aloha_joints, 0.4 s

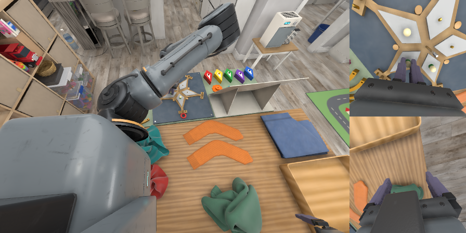R joints 41 -13 9 79 -36 -115 34, 628 -158 146, 14 2 -99, -2 -100 -2, 94. L joints 110 27 118 116 49 1 15, 178 593 51, 0 0 -100, 90 -44 0, 15. Torso joints 473. Base. Head 86 63. Camera 164 63 706, 3 45 -89, 100 -7 0
[1.922, 0.473, 2.055, 2.027, 0.860, 0.022, 0.253, 0.16, 0.714, -0.219, 0.155, 1.377, -0.632, -2.004, 0.594, 1.00, 0.473, 0.000, 0.000, 0.000, 1.499, 1.099]

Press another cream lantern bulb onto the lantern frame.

[1.899, 0.488, 2.084, 2.010, 0.848, 0.005, 0.260, 0.00, 0.714, -0.219, 0.155, 1.377, -0.632, -2.004, 0.594, 1.00, 0.473, 0.000, 0.000, 0.000, 1.499, 1.099]
